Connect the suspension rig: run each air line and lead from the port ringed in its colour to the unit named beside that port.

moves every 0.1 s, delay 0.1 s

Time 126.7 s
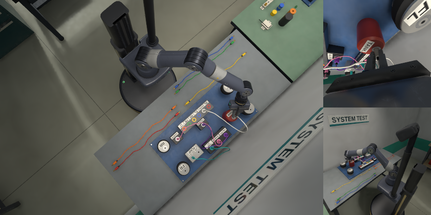C581 R615816279502582442600500502012e543733342

R499496501500500500500
R499495501
hold
hold
R498498501
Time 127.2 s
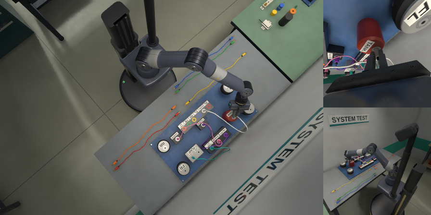C581 R615816279501582443600500502012e543732342

hold
hold
hold
R499499500
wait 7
R499499500500500500514
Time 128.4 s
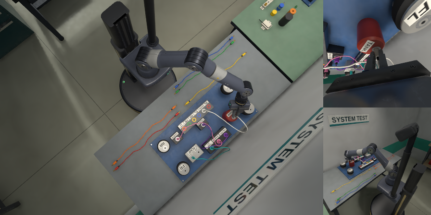C581 R615816279501582443600500502012e543732342

hold
hold
hold
R498498501500500500504
R498492505
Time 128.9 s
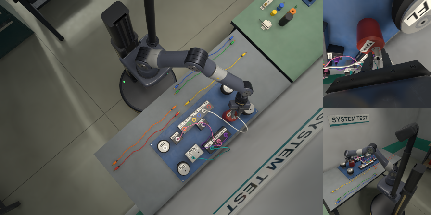C581 R615816279501582443600500502030e543732342

R498483510
R498470515
R498459517
R498450516503502500500
R497444512507504500500
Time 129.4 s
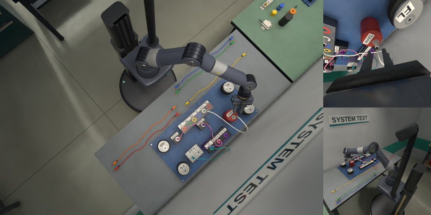C581 R615802286501582443600500502030e539727346

R494442506511506499500
R488442503515508499500
R471454502517509499500
R454471502517509499500
R443482502517509498500
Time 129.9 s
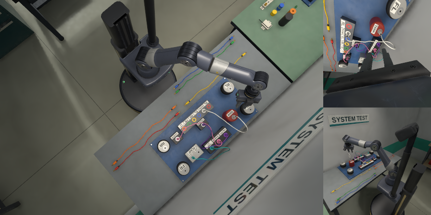C581 R607774289496593465599500488030e533722345

R440493502517509497500
R439500503516509496500
R439504503516510496500
R441507502516509496500
R441509502516509495500
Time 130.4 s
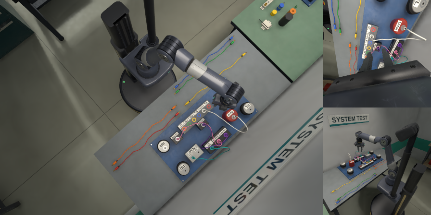C581 R571773290500600498595499469030e506707345

R441511502516509495500
R442514503516509495500
R444520503516509494500
R447524502515509493500
R449530502514509492500
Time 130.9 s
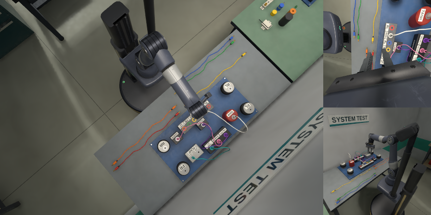C581 R544781292512596524589500455030e493704347

R452536502514509492500
R460542503514509492500
R466549502514509491500
R474553502513509491500
R481555502513509491500
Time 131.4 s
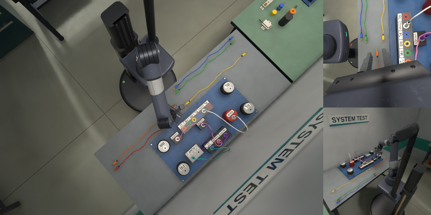C581 R522804293534583544580499440030e486706337

R489555502513509490500
R496552501512509489500
R499543501510509490500
R500532501509508490500
R500517501506505493500
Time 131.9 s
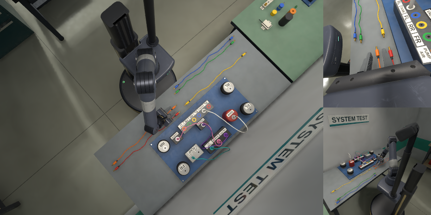C581 R518830294557563553568500427030e482720311

R500508501503503497500
R500502501501501499500
hold
hold
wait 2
R501500501
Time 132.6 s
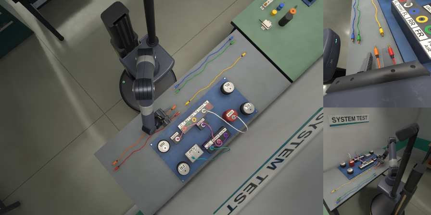C581 R518834295562557554566500424030e481726304

hold
R501500501
hold
hold
R501501503500500500493
R502503506
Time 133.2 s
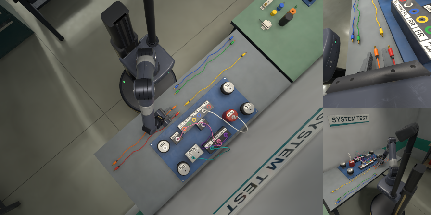C581 R519834295562557554566500425030e481726304

R504507508500499500500
R504511509
R504513508500499500500
R502513506
R501510503
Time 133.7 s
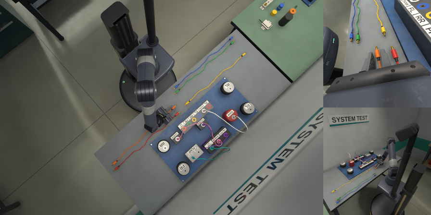C581 R521839299561557555567500425023e483728302

R500505501
hold
hold
R500501501499499501477
hold
R500501500499500500500
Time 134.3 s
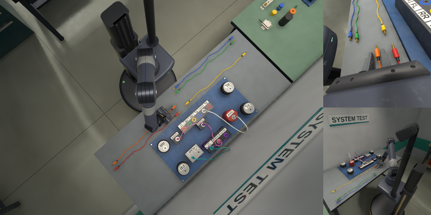C581 R521841299561557555567500426022e483730301

hold
hold
hold
R501493500496498504500
R502484502491495509500
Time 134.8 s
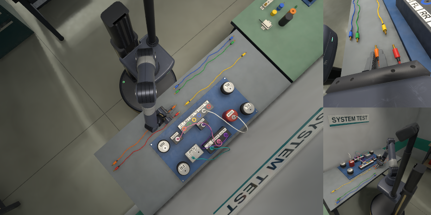C581 R521841299560558555567500426012e483730301

R505472512486491513500
R508464523482488516500
R514460533479486518500
R518462531478486517500
R518468502477487516500
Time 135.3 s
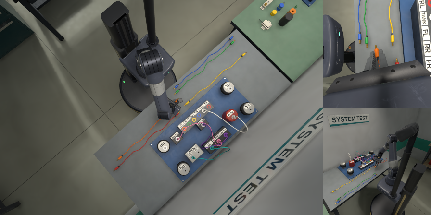C581 R527822311526589538583500444012e490705339

R516475467477487514500
R514482447476487512500
R512487441475487511500
R509490440474487511500
R507494441473487510500
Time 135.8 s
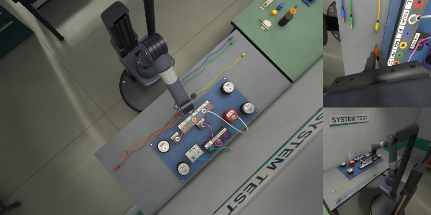C581 R534813285499600496594500466012e495705344

R506500444472487508500
R506506448472487506500
R503513463473488505500
R501518479476489504500
R500514493484492502500
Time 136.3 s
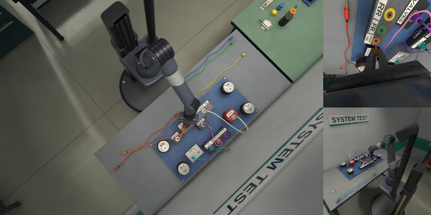C581 R537816264494588452599500487012e500707341

R499508499492495500500
R498504500497498500500
R498503500
R499502500
hold
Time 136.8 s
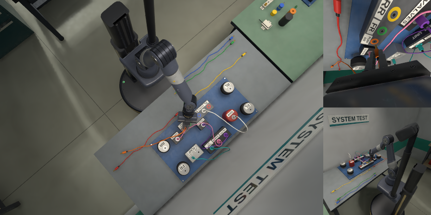C581 R537819263496582443600500493012e503708339

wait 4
R498500500
hold
hold
hold
R499502500
R499506501
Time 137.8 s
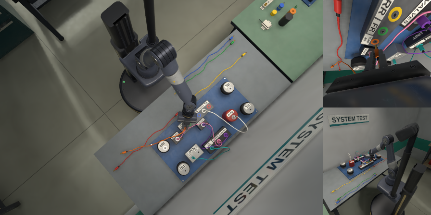C581 R537819263496582443600500493012e503708339

R499508501
R499507500
R499506500
R500506500
R500506500
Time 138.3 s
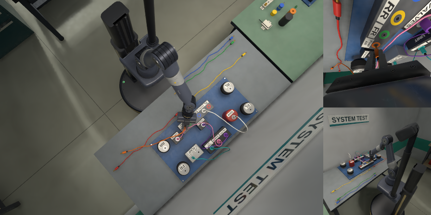C581 R537823263496582443600500493012e504709337

R499507500
hold
hold
hold
R499507500501500500500
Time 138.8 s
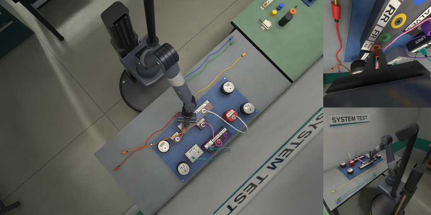C581 R537825263496582443600500493012e505710336

R499512500502500500500
R499513500
R499516499503500500500
R499514499
R499516499
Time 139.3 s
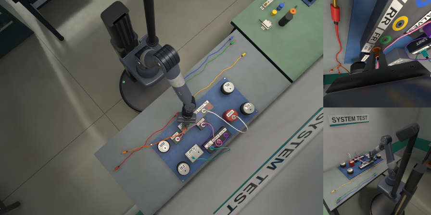C581 R537827263496582443600499493012e506711335

hold
R499515499
R499510500503500500500
R499506500502500500500
R499501500501500500500
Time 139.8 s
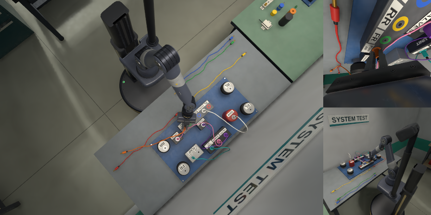C581 R537827263496582442600500493012e507711335

R499498500500500500500
R499497500
hold
hold
R499499500
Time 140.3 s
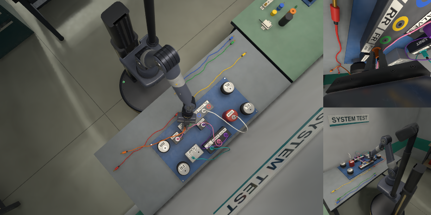C581 R537827263496582443600500493012e506711335

hold
hold
R499499501500500500500
R499499500
hold
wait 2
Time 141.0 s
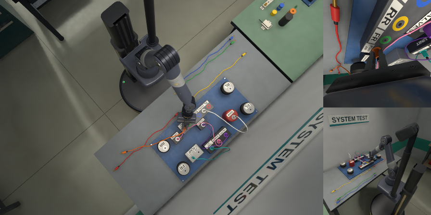C581 R537827263497582443600499493012e506711335

R499499500500500500514
hold
hold
hold
R500499502500500500504
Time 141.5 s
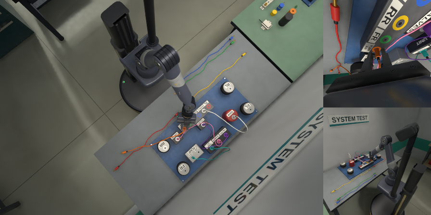C581 R537827263496582443600499493026e506711335

R500492506
R500482510
R499468515
R500457517500499500500
R500447515504495500500
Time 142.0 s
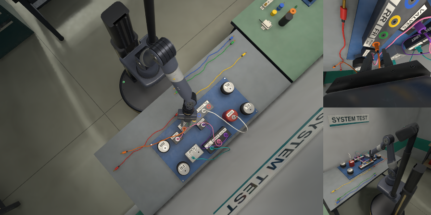C581 R537817267497582443600500493030e502707342

R500442510508491500500
R498442505512485501500
R497445502515481502500
R486451495517478503500
R471460487518476504500
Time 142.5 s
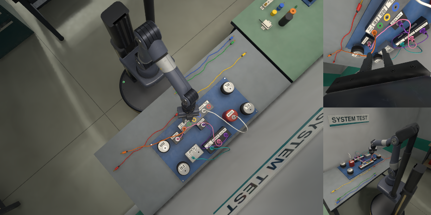C581 R536787271507591460599500517030e487701357

R456480479517476506500
R448500475517476507500
R447516475516477509500
R446523475515477511500
R448526476513477512500
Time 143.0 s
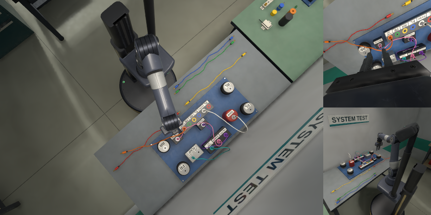C581 R511783259505600494582499558030e485703344

R450528477512477513500
R450530477512476515500
R450531477511476516500
R450532478509477517500
R451532478507477518500
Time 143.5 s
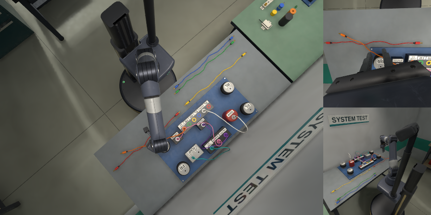C581 R484799247478597514550499587030e485714320

R452532478505476518500
R452533478504476519500
R453533479502477519500
R454534479501476519500
R456534480499476519500
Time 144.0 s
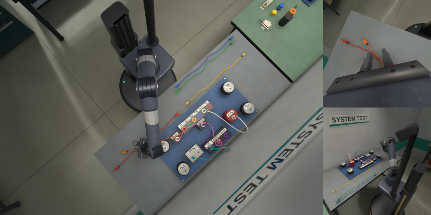C581 R458817235444582506509499600030e484725306

R459534481497476520500
R470529486496477518500
R481525491496478516500
R492516495496484512500
R499508498497491506500
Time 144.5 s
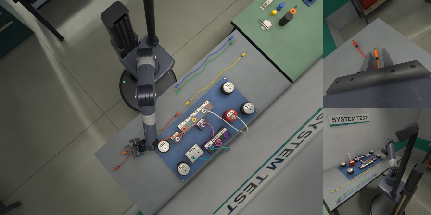C581 R441832228424561476470499595030e482733298

R501503499
hold
R500500501500499500500
hold
hold
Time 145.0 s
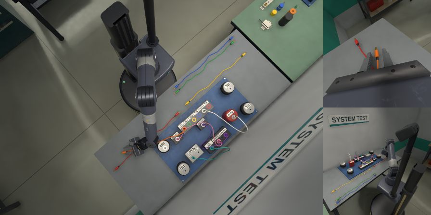C581 R441834228424557471464500593030e483734297

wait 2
R501499500
hold
R500499501
hold
R500499501
hold
R500500500500501500493
R498502499
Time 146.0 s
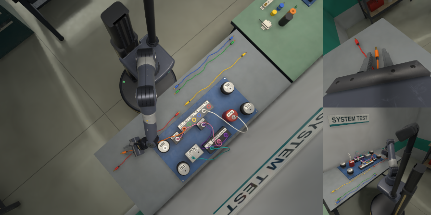C581 R441834228424558471464500593030e483734297

R496505497500501500500
R494509496500502500500
R494512496500503500500
R496514496499503500500
R498512498499503500500
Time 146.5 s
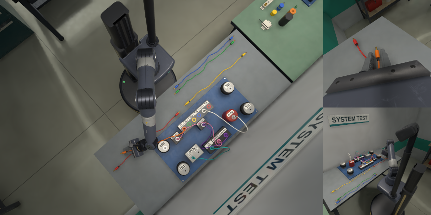C581 R439838225422558474468500595023e482739293

R499507500
R500503500
hold
hold
R500501501500500500477
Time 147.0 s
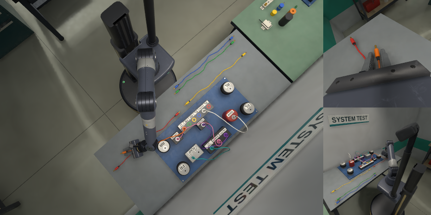C581 R438841225422557475470500595024e482741292

hold
hold
hold
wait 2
R501493500501499496500
R503483502502499492500
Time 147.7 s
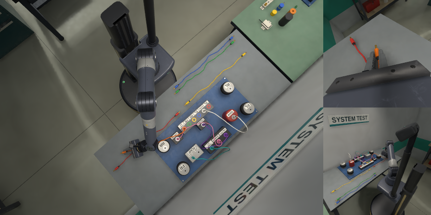C581 R438841225421557476470500596012e482741292

R511470508504499488500
R522462513505499484500
R533458519505500482500
R540459523506500483500
R545461525506499483500
